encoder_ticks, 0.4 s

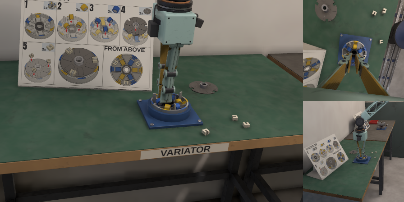R joints -20 44 85 0 51 110, 858 300 67, 0 0 -100, -100 0 0, 14. Torso joints 22. Camera -11 604 529, 84 -26 -47, -25 -96 7
1822,2551,3010,2049,2630,3296,14,22

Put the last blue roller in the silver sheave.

1822,2551,3010,2049,2629,3296,29,22
